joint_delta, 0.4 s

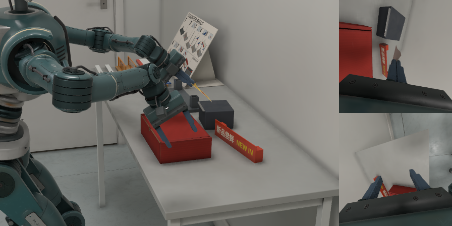R joints 114 81 -122 129 -115 64 -36, 429 -329 962, 48 0 -88, -88 0 -48, 75. L joints 70 28 -75 104 28 -79 159, 583 66 984, 76 -7 -64, 64 -6 76, 0. Torso joints 396. Base. Camera -6 -1733 1594, 26 90 -36, 96 -27 1

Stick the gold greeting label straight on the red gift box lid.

R500500500500500500500500 L329365579579305296509501 B500500500
